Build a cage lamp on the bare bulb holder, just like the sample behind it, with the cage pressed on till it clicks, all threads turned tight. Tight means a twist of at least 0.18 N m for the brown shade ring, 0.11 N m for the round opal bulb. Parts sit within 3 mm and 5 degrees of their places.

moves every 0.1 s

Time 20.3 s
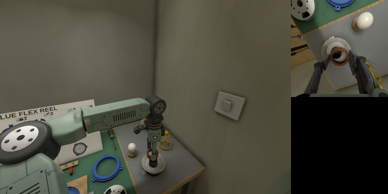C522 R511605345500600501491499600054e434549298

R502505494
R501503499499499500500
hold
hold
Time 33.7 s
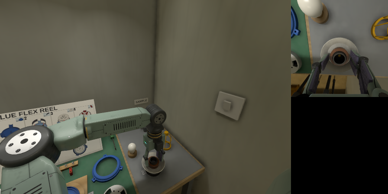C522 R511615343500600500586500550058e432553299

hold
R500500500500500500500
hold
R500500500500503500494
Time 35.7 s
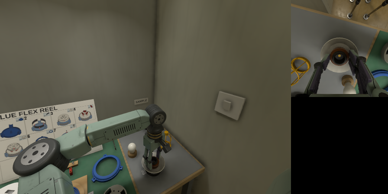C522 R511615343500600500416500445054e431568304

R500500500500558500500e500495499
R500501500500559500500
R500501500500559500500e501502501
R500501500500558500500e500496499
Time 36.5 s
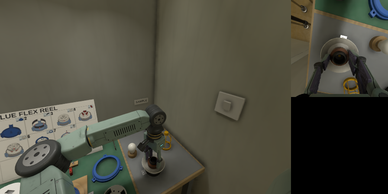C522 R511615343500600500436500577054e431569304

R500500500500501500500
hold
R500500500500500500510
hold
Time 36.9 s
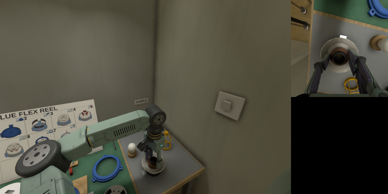C522 R511615343500600500437500578056e431570304

hold
hold
R500500500500498500500
R500500500500485500500
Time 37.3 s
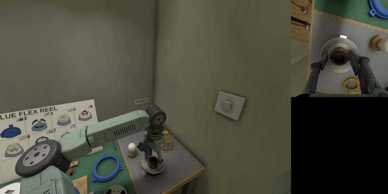C522 R511615343500600500434500575064e431570304

R500499500500469500500
R500499500500454500500
R500499500500446500500
R500499500500443500500
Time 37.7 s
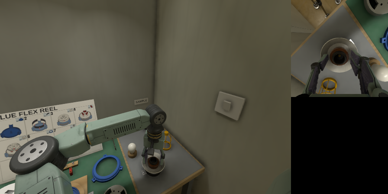C522 R511615343500600500401500514064e431565303

R500500500500441500500
R500500500500441500500
R500500500500441500500e502479493
R500499500500440500500
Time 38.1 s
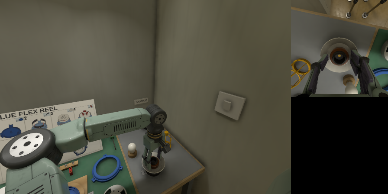C522 R512615343500600500427500431064e432556300

R500499500500442500500e500494498
R500500501501442500500e500499500
R500501501500441500500e499501500
R500500500500442500500e499502500
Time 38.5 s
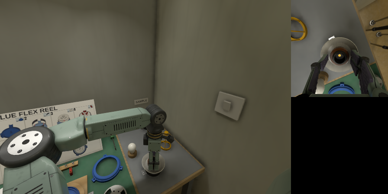C522 R511615343500600499507500400064e432554300

R500499500500441500500e500498499
R500500500500440500500e500500500
R500500500500440500500e500496498
R500500500500442500500e499502500
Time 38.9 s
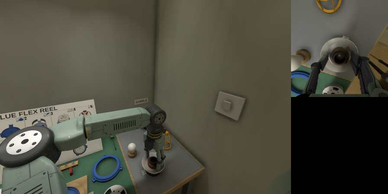C522 R511615343500600500583500444064e432553299

R500500500500441501500e500500500
R500501500500442501500e500504502
R500500500500444500500e500500500
R500501500501450500500e500496498
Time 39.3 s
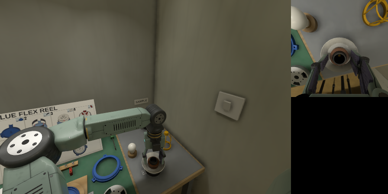C522 R511615343500600500597500525064e432554300

R500501500500462500486e499505501
R500501500500478500500e498510503
R500501500
hold
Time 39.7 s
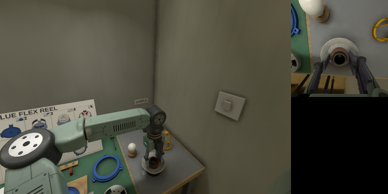C522 R511615343500600500586500551055e432556300

hold
hold
R501500499500503500494
R501500499500516500500
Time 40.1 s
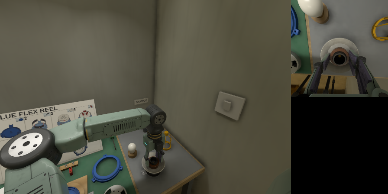C522 R511615343500600501588500547054e432556300

R501500499499531500500
R501500499499545500500
R501500499499555500500
R500500499500559500500
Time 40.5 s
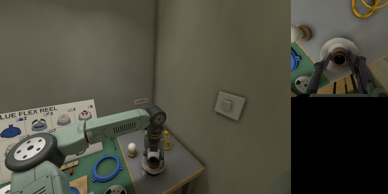C522 R511615343500600500598500478054e431561302

R500500499500560500500e500520506
R500500499499559500500
R500500499499560500500
R500500499500560500500e501502501
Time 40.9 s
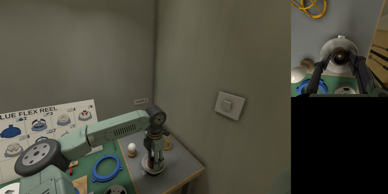C522 R512615343500600500545500411054e431568304

R499500499500559500500e500497499
R499500499500560500500
R499500500500558500500e500501500
R499500500500559500500e499495498
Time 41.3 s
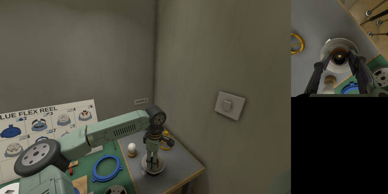C522 R512615343500600500459500409054e431568304

R499500500500558500500
R499500500500559501500e502502502
R499500501500559500500e500496499
R499500501500558500500
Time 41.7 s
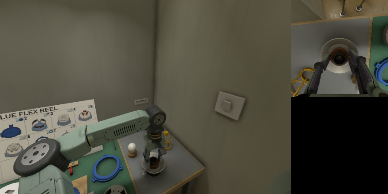C522 R512615343500600499403500475054e431568304

R499500501500559500500e500504501
R500500501500558500500e500495499
R500500501501556500500
R500500501501551500500
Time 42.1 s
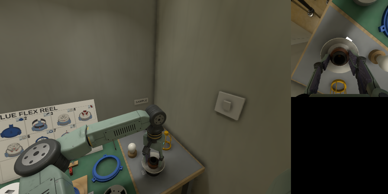C522 R511615343500600500418500557055e431568304

R500500501500540500500
R500500501500523500500
R500500500500510500500
hold
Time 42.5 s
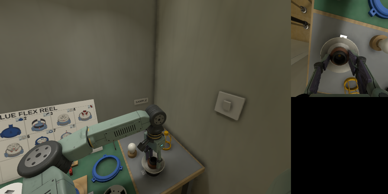C522 R512615343500600500436500577054e432571304

hold
R499500500500501500514
hold
hold
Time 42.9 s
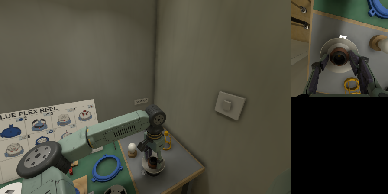C522 R511615343500600500437500578066e431571304

hold
R501500500500499500500
R501496500500495500500
R500491500500488500500
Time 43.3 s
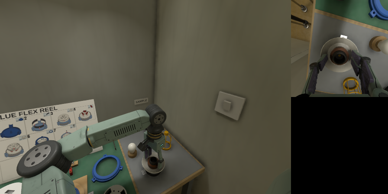C522 R512614343500600500433500574068e432570304

R498484501500474500500
R496479503500461500500
R490479508500454500500
R484482512500451500500
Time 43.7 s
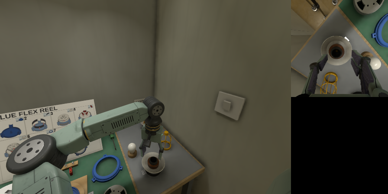C522 R508606346500600500403500523068e431563302

R480487514500450500500
R479491515500450500500
R479493516500451500500
R478495517500450500497
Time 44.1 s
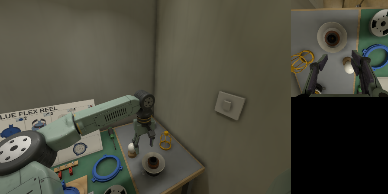C522 R499602352500600500414500449068e429555297

R478497516500450500500e498483489
R478498516500451500500
R478499516501452500500
R479501515500454501500e497503498
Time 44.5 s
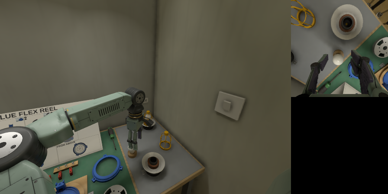C522 R489601359500600500471500404065e429549293

R482503513500460501500e496509501
R487506510500470500500
R492505505501481500500
R497503502501491500500
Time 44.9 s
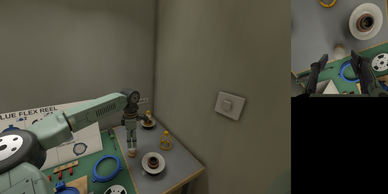C522 R484603363500600500510500401065e428552293

hold
hold
R501500500500500500500
hold
R500501500
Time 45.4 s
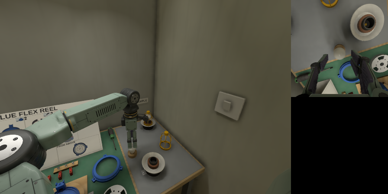C522 R485603363500600500512500401065e428551293

R498504499
R498509499
R498515500
R499519500
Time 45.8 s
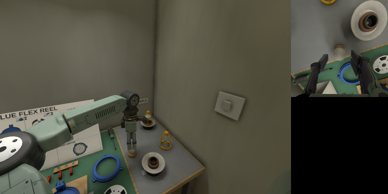C522 R484606363500600500512500401065e427553293

R500520500
R500519500
R500514500
R500508500
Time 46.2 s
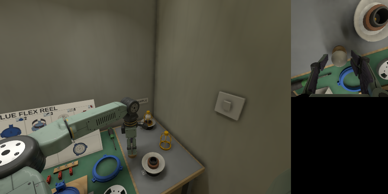C522 R484615363500600500512500401065e426557294

hold
hold
R500500500500500500474
hold
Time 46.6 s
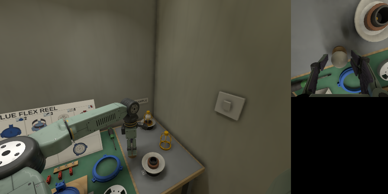C522 R484616363500600500512500401064e425557294

hold
hold
hold
hold
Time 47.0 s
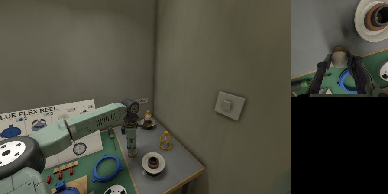C522 R484616363500600500512500401042e425557294

hold
R500500500500500500496
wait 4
R500495500
R500490500500498500500
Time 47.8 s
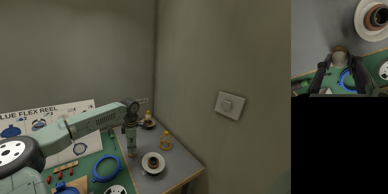C522 R484614363500600500512500401042e426557293

R500483500500486501500
R501478499500473501500
R505477497500461500500e503491499
R508480494500454500500e503494500
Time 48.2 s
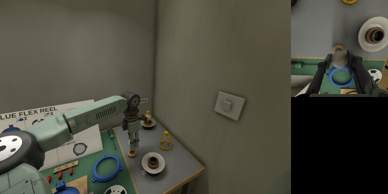C522 R485606362500600500555500417042e427552293

R512484491500450500500e503497501
R515487489500450500500e504493500
R516489489500450500500e503498502
R517491488500450500500e504496502
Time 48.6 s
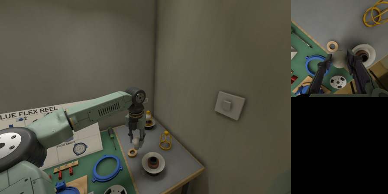C522 R492600357500600500597500477042e428549293

R518494488500449500500e503499503
R518494487500449500500e504495502
R518495487499449499500e504499504
R518496487499450499500e504499504
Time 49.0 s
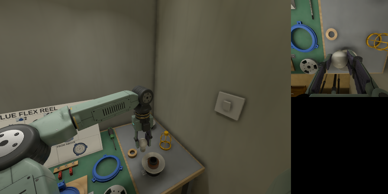C522 R500597352500600500586500552042e430548294

R518498487500450500500e505500505
R518498487500450501500e505503507
R518500487500451500500e505501506
R517502488500453499500e506492501
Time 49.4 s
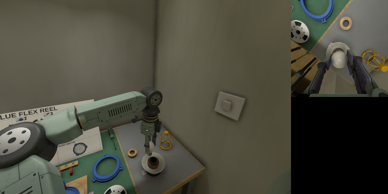C522 R508597346500600500529500596042e432548297

R514504490500460499500e506488498
R510505493499468500500e503501504
R505505496499480500500e500509506
R502503499500491500500e499505502
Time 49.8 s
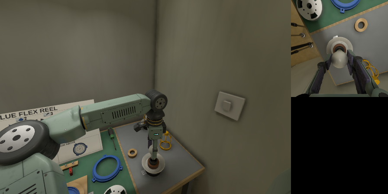C522 R511599343500600500488500599042e434547297

R500501500500497500500
R500500500
R500500500
hold
R500500500
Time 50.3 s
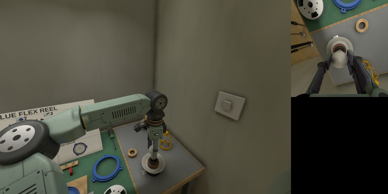C522 R511599343500600499487500599042e434548298

R500503500
R500507500
R500510500
R500511500
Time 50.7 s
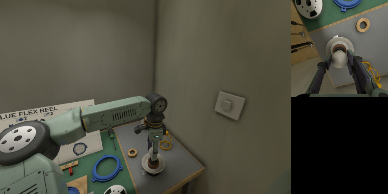C522 R511602343500600499487501599042e434548298

R500510500
R500507500501502500500
R500503500500514500500
R500502501500529500500
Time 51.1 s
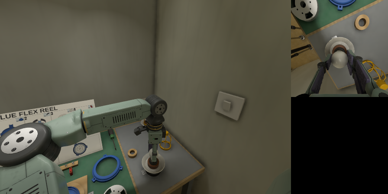C522 R511605343500600500495500600042e433550299

R500502501500543500500e497519507
R500502501500552499500
R500502501500557499500
R501502501500558500500
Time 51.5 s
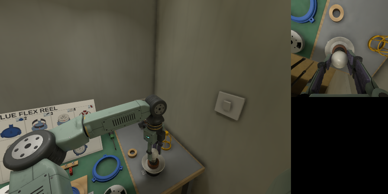C522 R511605343500600500572500569042e432558302

R501502501500557500500e501506503
R501502501500557500500
R501502500500558500500e500500500
R501502500500557500500e499499499
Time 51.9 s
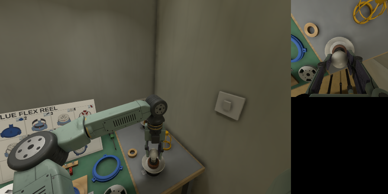C522 R512605343500600500600500491042e433560303

R501502500500558500500e500500500
R501502500499558500500e500499500
R500502500499557500500
R500502500500559500500e499499499
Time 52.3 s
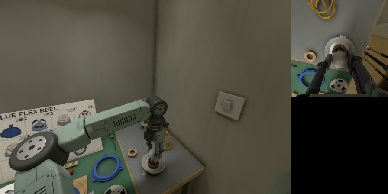C522 R512605343500600500557500418042e433561303

R500502500500558499500
R500502500500558500500e500498499
R500502500500558500500e501499500
R500502500500558500500e500503501
